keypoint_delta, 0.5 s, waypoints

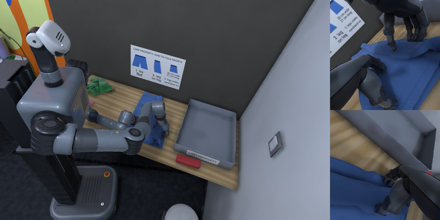R 86 921 769, -36 92 12, 88 38 -28, 62, tips 17 7 124, 27 86 125, 6 86 125, -16 86 121. L -49 934 771, 0 100 2, -54 1 -84, 80, tips 18 1 123, 28 -94 125, 6 -95 125, -17 -95 121. Base. Camera 954, 9 69 72, 99 -14 0

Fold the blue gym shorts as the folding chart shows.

R500501500496497501504501499t500500500i500500500m500500500r500500500 L478500507503501504498501497t498500501i500500500m500501499r500500500 B500500500
